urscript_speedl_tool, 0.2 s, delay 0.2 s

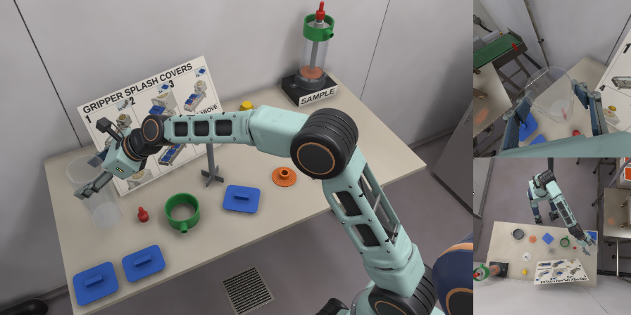R -378 763 602, -76 64 7, 9 0 100, 89. Camera 999, -1 76 65, 100 1 0

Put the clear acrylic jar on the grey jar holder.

speedl(in_tool([-0.005, 0.019, -0.045, -0.05, 0.01, 0.02]), a=5)
rq_move(118)
